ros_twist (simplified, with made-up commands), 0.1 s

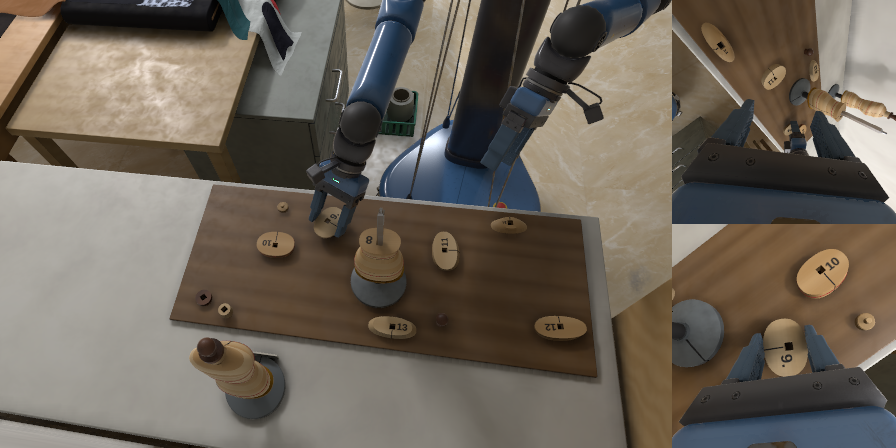R 598 -261 39, 55 -17 -82, -29 -96 0, 55. L 475 29 204, 59 -25 -77, 69 -34 64, 79. Base. Camera 1021 -45 891, -44 -20 -88, -31 95 -6

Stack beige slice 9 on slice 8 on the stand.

right_twist: {linear: {x: 0.047, y: 0.012, z: 0.085}, angular: {x: 0.39, y: 0.66, z: -0.89}}
right_gripper: {position: 0.045}
left_twist: {linear: {x: 0.000, y: 0.000, z: 0.000}, angular: {x: 0.00, y: 0.00, z: 0.00}}
left_gripper: {position: 0.079}
cmd_vel: {linear: {x: 0.000, y: 0.000}, angular: {z: 0.00}}
